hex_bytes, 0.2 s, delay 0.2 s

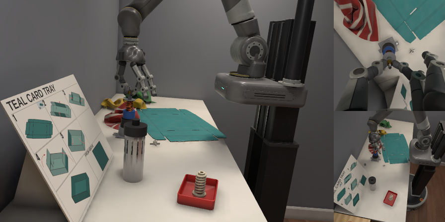R -132 212 1171, 3 100 0, 87 -3 -48, 9, tips 0 -17 176, 30 95 177, 0 16 178, -30 94 176. Camera 405, 2 24 97, 100 -8 0

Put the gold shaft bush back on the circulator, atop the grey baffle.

8007FE836800800800FFF800800800800800800800800800800800800
